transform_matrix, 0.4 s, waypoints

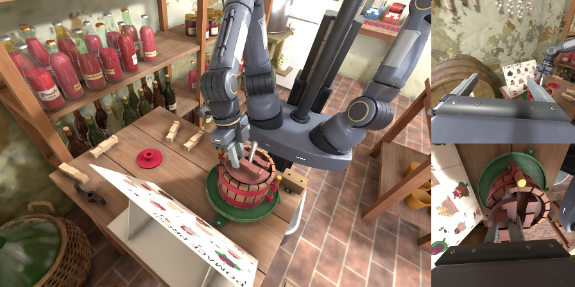R 456 -127 970, 6 39 -92, -99 16 1, 21. L 331 278 1200, 82 -57 -7, -57 -81 -14, 110. Base. Camera 850 -43 1439, -64 -26 -72, -44 89 7
right matrix: -0.145 -0.988 0.056 0.456 -0.908 0.156 0.388 -0.127 -0.392 0.005 -0.920 0.970; gripper: 0.021
left matrix: -0.024 -0.572 0.820 0.331 -0.157 -0.808 -0.568 0.278 0.987 -0.142 -0.070 1.200; gripper: 0.110
base: 0.000 0.000 0.000

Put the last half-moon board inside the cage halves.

right matrix: -0.145 -0.988 0.055 0.452 -0.908 0.155 0.389 -0.126 -0.393 0.006 -0.920 0.945; gripper: 0.000
left matrix: -0.025 -0.571 0.820 0.331 -0.157 -0.808 -0.568 0.278 0.987 -0.143 -0.070 1.200
